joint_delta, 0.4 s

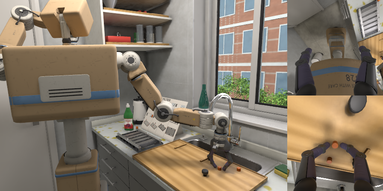R joints -12 26 116 59 -2 -87 -149, -148 -678 32, 0 0 -100, 80 60 0, 26, tips 0 -22 146, 0 21 146. L joints 147 -6 -103 89 -70 57 -81, 284 14 504, 0 0 -100, 0 -100 0, 126, tips 0 75 146, 0 -74 147. Torso joints 660. Base. Camera -926 -156 552, 97 -19 -17, -20 -98 -4

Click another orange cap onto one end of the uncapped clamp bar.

R501499500502500500500489t500506500i500495500
